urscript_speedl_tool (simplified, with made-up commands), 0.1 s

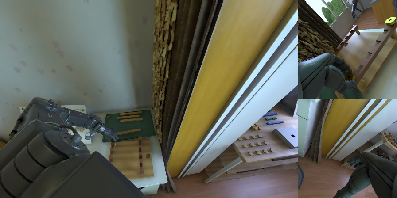R 312 862 -94, -3 100 -9, 31 10 94, 81, tips 13 -10 103, 18 89 104, 3 90 105, -11 90 102, -24 88 86. L -243 754 367, 1 100 1, -98 1 18, 17, tips 14 -24 104, 20 -54 105, 5 -54 105, -9 -33 52, -18 -33 47. Base. Head 35 45. Camera 1596, 0 70 71, 100 0 0

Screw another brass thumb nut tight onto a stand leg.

right: speedl(in_tool([0.000, 0.000, 0.000, 0.00, 0.00, 0.00]), a=5)
right: rq_move(0)
right: set_thumb([0.000, 0.000, 0.000])
right: set_index([0.000, 0.000, 0.000])
right: set_middle([0.000, 0.000, 0.000])
right: set_ring([0.000, 0.000, 0.000])
right: set_little([0.000, 0.000, 0.000])
left: speedl(in_tool([0.000, 0.000, 0.000, 0.01, -0.01, 1.55]), a=5)
left: rq_move(248)
left: set_thumb([0.000, 0.000, 0.000])
left: set_index([0.000, 0.000, 0.000])
left: set_middle([0.000, 0.000, 0.000])
left: set_ring([0.001, 0.001, -0.009])
left: set_little([-0.008, 0.000, -0.012])
set_base([0.000, 0.000, 0.00])
set_head([0.00, 0.00])
